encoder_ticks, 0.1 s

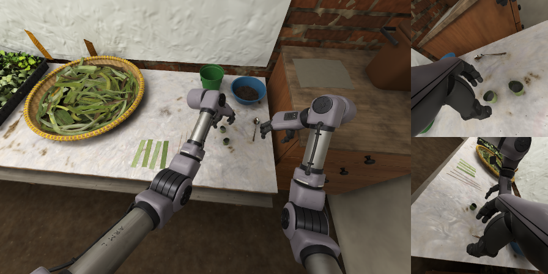R joints 44 2 83 42 -114 -59, 592 -182 145, 0 0 -100, 17 99 0, 58, tips 15 10 125, 24 83 126, 5 83 125, -11 40 66, -27 38 60. L joints 49 -17 52 15 -76 -45, 674 22 62, 0 0 -100, -57 82 0, 55, tips 15 -12 124, 24 -82 125, 5 -82 125, -11 -40 66, -27 -38 59. Torso joints 334. Base. Head 11 60. Camera 225 13 711, 49 10 -87, 20 -98 0
2549,2074,2994,2530,752,1375,58,15,10,125,24,83,126,5,83,125,-11,40,66,-27,38,60,2610,1857,2644,2214,1181,1538,55,15,-12,124,24,-82,125,5,-82,125,-11,-40,66,-27,-38,59,334,0,0,2048,2178,2733

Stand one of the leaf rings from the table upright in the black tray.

2548,2074,2995,2530,752,1376,58,15,10,125,24,83,126,5,83,125,-11,40,66,-27,38,60,2613,1858,2587,2220,1231,1525,47,15,-16,124,24,-77,125,5,-78,125,-11,-40,66,-27,-38,60,335,0,0,2048,2178,2733
